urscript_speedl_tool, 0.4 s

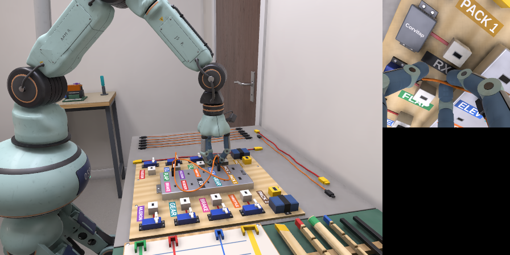R 56 337 693, 0 100 0, 24 0 -97, 17, tips 0 -32 146, 8 4 147, -8 4 147. Base. Camera 367, -1 31 95, 100 4 0

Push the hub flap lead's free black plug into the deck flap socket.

speedl(in_tool([0.011, 0.021, -0.048, 0.24, -0.04, -0.22]), a=5)
rq_move(227)
set_thumb([0.000, 0.000, 0.000])
set_index([0.000, 0.000, 0.000])
set_middle([0.000, 0.000, 0.000])
set_base([0.000, 0.000, 0.000])
